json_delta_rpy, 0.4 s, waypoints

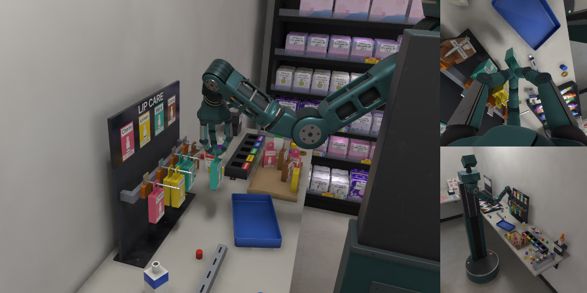R 48 500 271, 0 -8 -100, -87 -50 3, 0, tips 0 -7 152, 9 5 153, -7 4 152. Base. Camera -861 231 708, 88 25 -41, 29 -96 5

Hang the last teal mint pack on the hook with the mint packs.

{"arm": {"position": {"x": 4.4, "y": 0.0, "z": -0.1}, "rotation": {"roll": 0.0, "pitch": 0.3, "yaw": 0.0}, "thumb": {"thumb_x": 1.0, "thumb_y": 7.0, "thumb_z": -3.9}, "index": {"index_x": -13.0, "index_y": -9.0, "index_z": -8.4}, "middle": {"middle_x": 9.0, "middle_y": -2.0, "middle_z": -4.0}}}
